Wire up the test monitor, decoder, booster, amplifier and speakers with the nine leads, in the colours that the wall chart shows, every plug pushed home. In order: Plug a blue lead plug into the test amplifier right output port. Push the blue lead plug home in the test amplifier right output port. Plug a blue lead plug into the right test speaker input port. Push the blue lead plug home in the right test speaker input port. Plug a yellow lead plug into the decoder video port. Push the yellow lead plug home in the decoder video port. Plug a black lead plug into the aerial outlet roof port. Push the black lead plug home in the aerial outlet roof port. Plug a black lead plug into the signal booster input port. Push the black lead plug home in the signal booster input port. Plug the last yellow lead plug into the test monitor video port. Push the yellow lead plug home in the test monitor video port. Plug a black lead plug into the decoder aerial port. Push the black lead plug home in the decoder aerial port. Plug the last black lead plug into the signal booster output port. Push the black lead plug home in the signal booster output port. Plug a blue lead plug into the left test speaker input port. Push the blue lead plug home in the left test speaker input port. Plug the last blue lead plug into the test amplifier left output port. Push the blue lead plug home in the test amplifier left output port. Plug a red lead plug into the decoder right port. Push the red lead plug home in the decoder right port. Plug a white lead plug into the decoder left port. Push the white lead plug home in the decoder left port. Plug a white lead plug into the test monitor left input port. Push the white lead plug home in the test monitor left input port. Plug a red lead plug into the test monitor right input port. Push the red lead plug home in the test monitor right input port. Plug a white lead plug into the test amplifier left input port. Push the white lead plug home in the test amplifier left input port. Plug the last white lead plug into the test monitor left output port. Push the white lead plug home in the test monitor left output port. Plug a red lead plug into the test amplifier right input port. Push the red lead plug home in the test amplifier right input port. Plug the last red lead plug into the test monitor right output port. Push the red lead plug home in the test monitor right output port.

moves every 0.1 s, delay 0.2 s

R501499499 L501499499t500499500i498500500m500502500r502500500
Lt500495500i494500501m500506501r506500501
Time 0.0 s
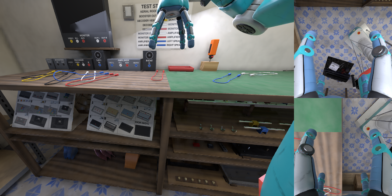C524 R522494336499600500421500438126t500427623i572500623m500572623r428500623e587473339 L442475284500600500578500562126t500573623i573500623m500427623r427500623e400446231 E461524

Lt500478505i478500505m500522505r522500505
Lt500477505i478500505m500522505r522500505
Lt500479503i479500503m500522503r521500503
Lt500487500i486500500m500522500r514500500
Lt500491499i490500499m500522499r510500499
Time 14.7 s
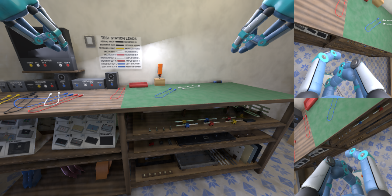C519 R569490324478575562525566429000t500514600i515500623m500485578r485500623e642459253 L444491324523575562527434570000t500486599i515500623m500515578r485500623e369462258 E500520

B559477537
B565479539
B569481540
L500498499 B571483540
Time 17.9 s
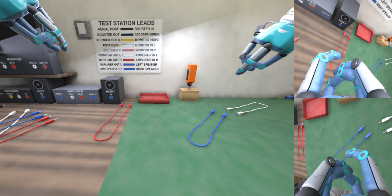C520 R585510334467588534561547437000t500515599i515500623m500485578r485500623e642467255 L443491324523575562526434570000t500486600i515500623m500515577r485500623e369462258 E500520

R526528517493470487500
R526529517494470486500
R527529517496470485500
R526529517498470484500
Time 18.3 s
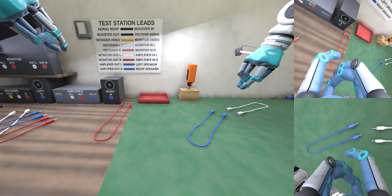C520 R596523341474596509590527466000t500515600i515500623m500485578r485500623e634474267 L443491324522575562526434570000t500485598i515500623m500515577r485500623e369462258 E500520

R526529516499470484500
R527528516500470485500
R528525517502471485500
R527521516504473486500
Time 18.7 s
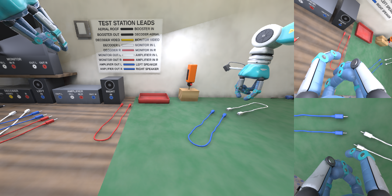C520 R608536348495600499600505508000t500514600i515500623m500485577r485500623e625479277 L443491324523575562526434570000t500485599i515500623m500515577r485500623e369462258 E500520

R524516514503482491500
R519511511502492496500
R511504506501497498500
hold
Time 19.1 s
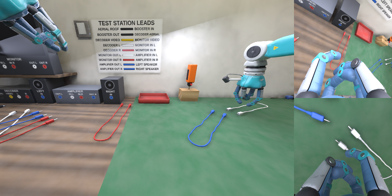C520 R619544354509600503593491535000t500515599i515500623m500485578r485500623e620482281 L443491324523575562526434570000t500485599i515500623m500515577r485500623e369462258 E500520

hold
hold
R498511499
R496522498
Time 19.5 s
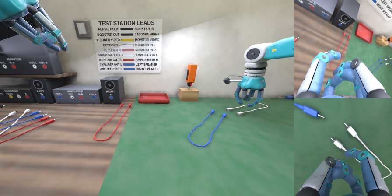C520 R620544355510599504593490536000t500515600i515500623m500485577r485500623e620482281 L443491324523575562526434570000t500485599i515500623m500515577r485500623e369462258 E500520

R496523498
R497516499
R499510498
R500507498
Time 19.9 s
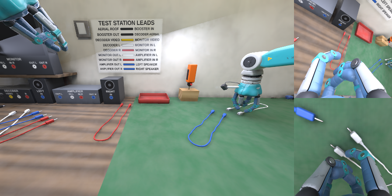C520 R618553355510599504593490536000t500515599i515500623m500485577r485500623e618487281 L443491324523575562526434570000t500486600i515500623m500515577r485500623e369462258 E500520

R500503499
hold
hold
hold
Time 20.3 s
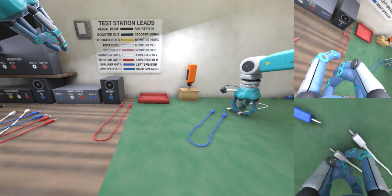C520 R618556354510599504593490535000t500515600i515500623m500485577r485500623e618488281 L443491324523575562526434570000t500485599i515500623m500515577r485500623e369462258 E500520

hold
Ri485500494r515500494
Ri484500492r516500492
Ri484500491r516500491
Ri483500489r517500489
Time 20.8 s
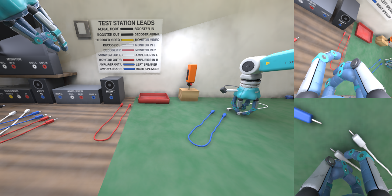C520 R618556354510599504593490535000t500515599i510500622m500485577r490500622e618488281 L443491324523575562526434570000t500485599i515500623m500515577r485500623e369462258 E500520

hold
Ri483500489r517500489
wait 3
R500483499
R500466500
R500452500
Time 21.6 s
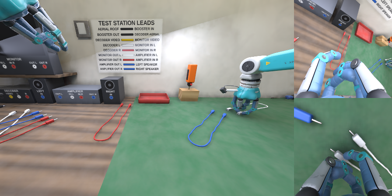C520 R618553354510599504593490536000t500515599i510500621m500485578r490500621e619487281 L443491324523575562526434570000t500485599i515500623m500515577r485500623e369462258 E500520

R500448499500501500500
R500445499500505500500
R499445500500509500500
R498444500501511500500
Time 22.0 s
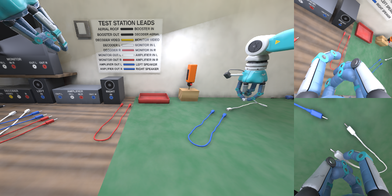C520 R618532354510599504594490533000t500515599i510500621m500485578r490500621e621476280 L443491324523575562526434570000t500486599i515500623m500515577r485500623e369462258 E500520

R498444500503511499500
R498445499506511498500
R498445499508511498500
R498445499511511498500
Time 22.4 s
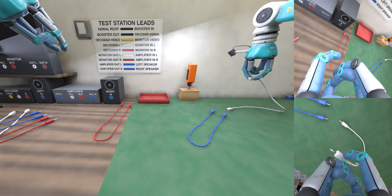C520 R617509355512599507598488517000t500515599i510500621m500485577r490500621e621465279 L443491324523575562526434570000t500485599i515500623m500515577r485500623e369462258 E500520

R497445499513511498500
R497445499513511498500
R497445499513511498500
R497445499514510499500
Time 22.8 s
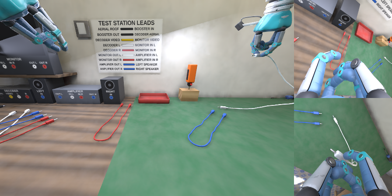C520 R616486355517596522599484498000t500515598i510500621m500485577r490500621e623455275 L443491324523575562526434570000t500485599i515500623m500515577r485500623e369462258 E500520

R498445499514510500500
R498445499514510500500
R497445499514510501500
R497445499515510501500
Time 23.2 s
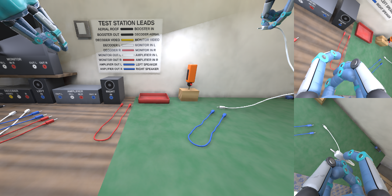C520 R615462355522590538597485479000t500515599i510500621m500485577r490500621e622446272 L443491324523575562526434570000t500485598i515500623m500515577r485500623e369462258 E500520

R497445499515509501500
R497445499515509502500
R497445499515509503500
R497446499515508503500
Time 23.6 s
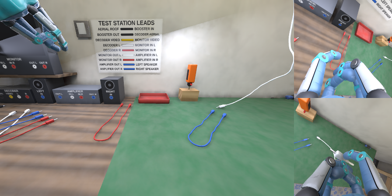C520 R614439355526581553593494463000t500515600i510500621m500485577r490500621e619438270 L443491324523575562526434570000t500485599i515500623m500515577r485500623e369462258 E500520

R497446499515508503500
R492451499514507504500
R487458500512505505500
R481468501510504506500
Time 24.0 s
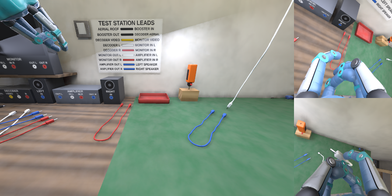C520 R612417355529569566588508453000t500515598i510500621m500485577r490500621e613430270 L443491324522575562526434570000t500486599i515500623m500515577r485500623e369462258 E500520

R477478501507503507500
R473487501504502508500
R471492502503502509500
R470495502502501510500
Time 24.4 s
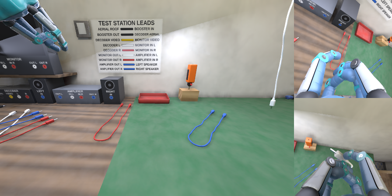C520 R603407356525565572584523450000t500515599i510500621m500485577r490500621e605425271 L443491324522575562526434570000t500485598i515500623m500515577r485500623e369462258 E500520

R470498501502501510500
R470499501502502510500
R470500501501502510500
R469499501501501510500
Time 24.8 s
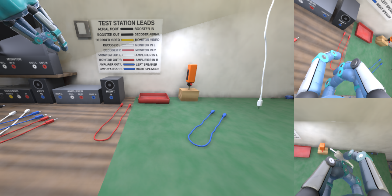C520 R590406357517566573578536449000t500515599i510500621m500485577r490500621e600424273 L443491324523575562526434570000t500485599i515500623m500515577r485500623e369462258 E500520

R470499502501501510500
R471499502502501510500
R470499501503501510500
R469499500504501510500
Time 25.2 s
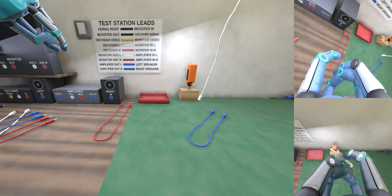C520 R577407359508567574571548449000t500515599i510500621m500485577r490500621e595424275 L443491324523575562526434570000t500485598i515500623m500515577r485500623e369462258 E500520

R469499501505501510500
R470499501505501510500
R471499501504501511500
R470499501501501511500
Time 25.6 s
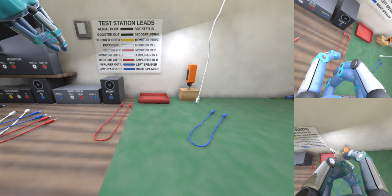C520 R563407360500562578562561451000t500515599i510500621m500485577r490500621e593425277 L443491324523575562526434570000t500485599i515500623m500515577r485500623e369462258 E500520

R469499502500500510500
R469499501500500510500
R471499501501500511500
R471499501503500511500
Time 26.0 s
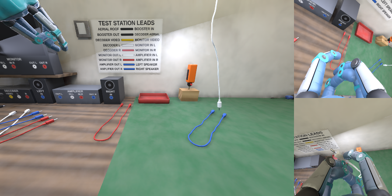C520 R550407361491561579551571451000t500515599i510500621m500485577r490500621e587426279 L443491324523575562526434570000t500486599i515500623m500515576r485500623e369462258 E500520

R470499501504500511500
R469499501503500512500
R470500501501500512500
R471502499498500510500
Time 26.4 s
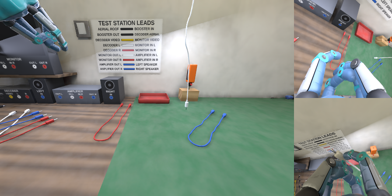C520 R537407362481555581538580454000t500515599i510500621m500485577r490500621e584427281 L443491324523575562526434570000t500485598i515500623m500515577r485500623e369462258 E500520

R472505496495500509500
R473511491491501508500
R476518486488501507500
R484528478486503507500
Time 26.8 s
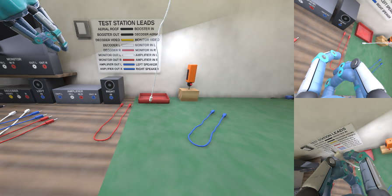C520 R524411360474558577526581448000t500515599i510500621m500485577r490500621e577428282 L443491324523575562526434570000t500485599i515500623m500515576r485500623e369462258 E500520

R491536471484504506500
R497540467483505505500
R499540466483506505500
R499540466483507504500
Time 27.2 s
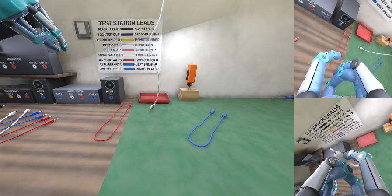C520 R519426349472572564516569430000t500515598i510500621m500485577r490500621e581433285 L443491324523575562526434570000t500485598i515500623m500515577r485500623e369462258 E500520

R499541466483507503500
R499541466484507503500
R499540467484508502500
R499540467484509502500
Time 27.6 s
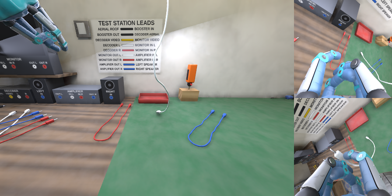C520 R519444335474584548504551414000t500515599i510500621m500485577r490500621e588441288 L443491324523575562526434570000t500485599i515500623m500515577r485500623e369462258 E500520

R498541468484509501500e511512502
R497543472484509500500e509509501
R496546476484509499500e503513504
R493549484485510498500
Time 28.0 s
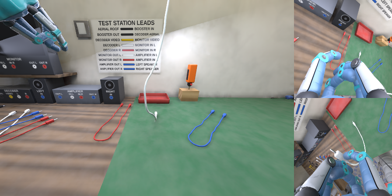C520 R518463322478592531491530405000t500515600i510500621m500485577r490500621e592447289 L443491324523575562526434570000t500485599i515500623m500515576r485500623e369462258 E500520

R490550492486509498500
R488550498487506496500
R487550501487502494500
R487550503488500493500
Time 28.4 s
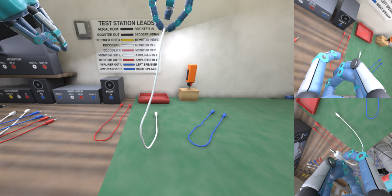C520 R514485317484598513480510403000t500515598i510500621m500485577r490500621e589456292 L443491324522575562526434570000t500485598i515500623m500515577r485500623e369462258 E500520

R487551504489500493500
R487551505491500494500
R487550504492500495500
R488550504494500497500
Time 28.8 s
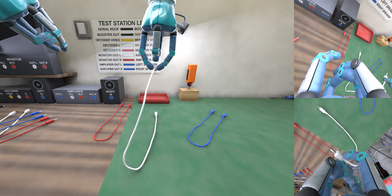C520 R509508319494600496480495402000t500515599i510500621m500485577r490500621e579467296 L443491324522575562526434570000t500485599i515500623m500515576r485500623e369462258 E500520

R488550504497500498500
R488551504
R488550505500500500500
R491548510
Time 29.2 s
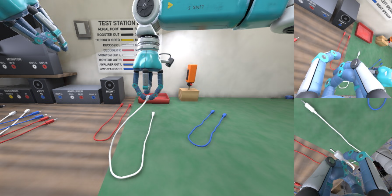C520 R504530321498599490479490403000t500515599i510500621m500485577r490500621e571479296 L443491324522575562526434570000t500485598i515500623m500515577r485500623e369462258 E500520

R494543514
R497526510
hold
hold
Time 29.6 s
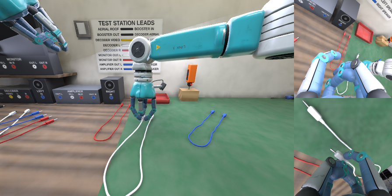C520 R501548326498599489479489403000t500515599i510500621m500485577r490500621e564488294 L443491324523575562526434570000t500485599i515500623m500515576r485500623e369462258 E500520

hold
hold
hold
R501506508
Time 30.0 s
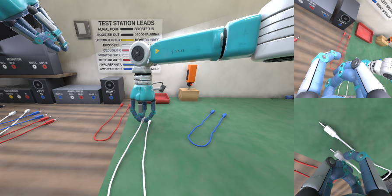C520 R501548326498599490479490403000t500515599i510500621m500485577r490500621e564488294 L443491324523575562526434570000t500485599i515500623m500515576r485500623e369462258 E500520

R503514517
R503514517
R502509513
R502505508
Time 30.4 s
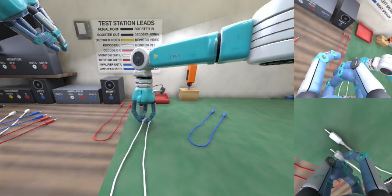C520 R502553332498599490479489403000t500515598i510500621m500485577r490500621e560490293 L443491324523575562526434570000t500485598i515500623m500515576r485500623e369462258 E500520

R502504506
hold
hold
hold
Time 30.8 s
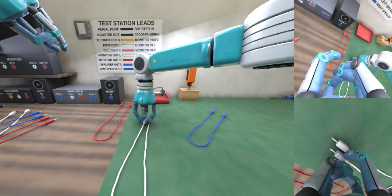C520 R502555335498599490479489403000t500515599i510500621m500485577r490500621e558491293 L443491324523575562526434570000t500485599i515500623m500515576r485500623e369462258 E500520

Ri509500499r491500499
hold
Ri509500499r491500499
Ri506500501r494500501
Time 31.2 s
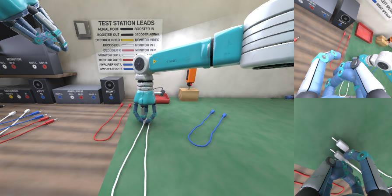C520 R502555335498599490479490403000t500515599i514500620m500485577r486500620e558491293 L443491324523575562526434570000t500485598i515500623m500515576r485500623e369462258 E500520

Ri500500502r500500502
Ri497500502r502500502
Ri492500501r503500501
Ri491500500
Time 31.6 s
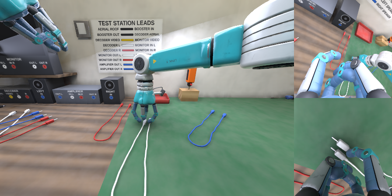C520 R502555335498599490479490403000t500515600i517500621m500485576r482500622e558491293 L443491324523575562526434570000t500485599i515500623m500515576r485500623e369462258 E500520

Ri494500501r502500500
Ri501500500
Ri504500500
Ri505500500
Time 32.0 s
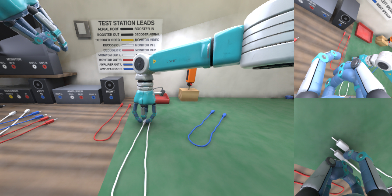C520 R502555335498599490479490403000t500515599i510500622m500485577r484500622e558491293 L443491324523575562526434570000t500485599i515500623m500516576r485500623e369462258 E500520

Ri503500501r501500501
Ri502500501
Ri502500501
Ri503500502
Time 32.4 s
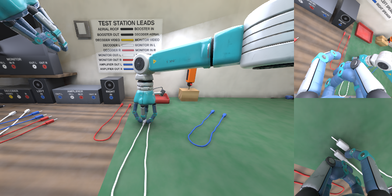C520 R502555335498599490479490403000t500515600i514500622m500485576r485500623e558491293 L443491324523575562526434570000t500485598i515500623m500515576r485500623e369462258 E500520

R498499500i504500502
R495500501i505500502
R493500501
R492499501i501500500
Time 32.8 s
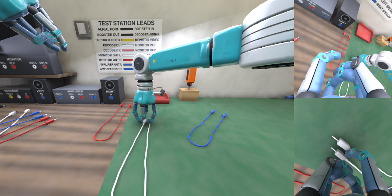C520 R501555335498599490479490403000t500515598i517500624m500485577r485500623e556491293 L443491324523575562526434570000t500485599i515500623m500515576r485500623e369462258 E500520

R492498501i498500499
R492497501i497500499
R495492501
R498485500
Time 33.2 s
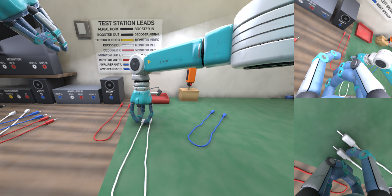C520 R498555336498599490479489403000t500515599i517500623m500485577r485500623e551491291 L443491324523575562526434570000t500485598i515500623m500515576r485500623e369462258 E500520

R502476500i499500500
R504472499i499500500
R503480498
R502492498
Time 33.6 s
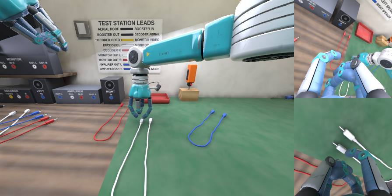C520 R498547336498599490479490403000t500515600i516500623m500485576r485500623e553486293 L443491324523575562526434570000t500485599i515500623m500515576r485500623e369462258 E500520

hold
hold
R519498503501500499500
R538496506503502499500
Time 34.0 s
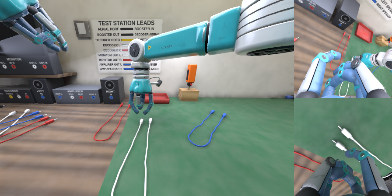C520 R499545336498599490479490403000t500515599i515500623m500485577r485500623e554485293 L443491324523575562526434570000t500485599i515500623m500516576r485500623e369462258 E500520

R547496508507506498500
R546496507512509497500
R545496506514511496500e550497500
R546496507514512495500
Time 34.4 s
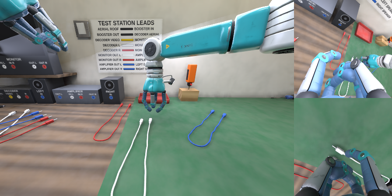C520 R516544339501600501472501404000t500515600i515500623m500485576r485500623e574483296 L443491324523575562526434570000t500485598i515500623m500515576r485500623e369462258 E500520

R546496508513511495500
R545496507513511494500
R545495507513511493500
R545495508513511492500
